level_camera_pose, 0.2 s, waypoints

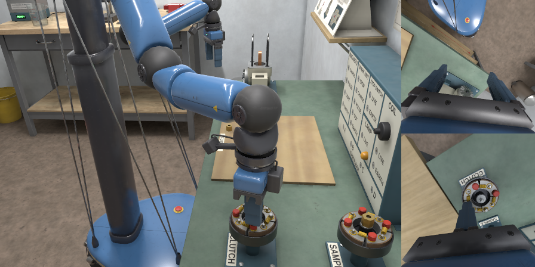R 75 460 502, 0 100 0, 39 0 92, 0. L 31 439 1408, 0 100 0, -30 0 95, 94. Base. Camera 593, -2 48 88, 100 5 0
R519615376500600500539500592000 L508610602500600500470500595094 B500500500

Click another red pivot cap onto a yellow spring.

R519616376500600500539500592001 L508610602500600500471500596094
